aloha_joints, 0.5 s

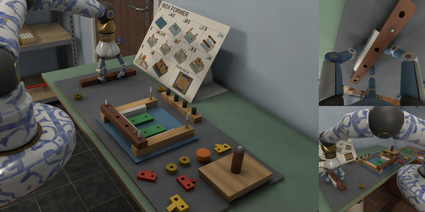R joints -71 72 -61 74 62 69 97, 499 367 30, 1 -1 -100, 0 -100 1, 63, tips 0 -40 147, 35 20 147, -34 20 147. Torso joints 580. Base. Camera 1 -744 609, 48 71 -51, 84 -54 3
[-1.243, 1.252, -1.069, 1.288, 1.089, 1.204, 1.697, 0.45, 0.000, -0.040, 0.147, 0.035, 0.020, 0.147, -0.034, 0.020, 0.147, 0.580, 0.000, 0.000, 0.000]

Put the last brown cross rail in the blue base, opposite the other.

[-1.243, 1.255, -1.066, 1.290, 1.091, 1.197, 1.696, 0.34, 0.000, -0.029, 0.147, 0.030, 0.017, 0.147, -0.029, 0.017, 0.147, 0.580, 0.000, 0.000, 0.000]
